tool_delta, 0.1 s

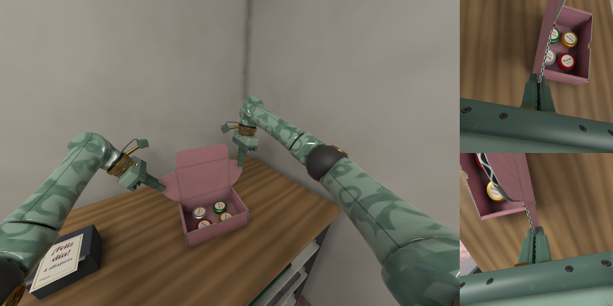R 39 308 533, -17 98 -8, -42 0 91, 2. L -232 330 410, 58 77 26, 41 0 -91, 2. Base. Camera 483, 0 44 90, 100 0 0

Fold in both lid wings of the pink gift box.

R500498500499500506498 L499503500503500495498 B500500500
